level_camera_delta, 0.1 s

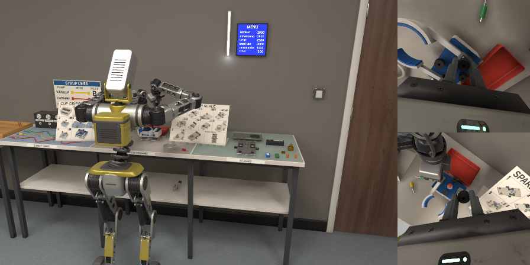R -296 446 2170, -10 74 66, 80 -34 50, 25. L -409 597 2252, 0 100 0, -26 0 96, 26. Base. Camera 1591, 0 29 96, 100 -1 0

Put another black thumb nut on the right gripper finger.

R500500500500500500475 L500503499500500500475
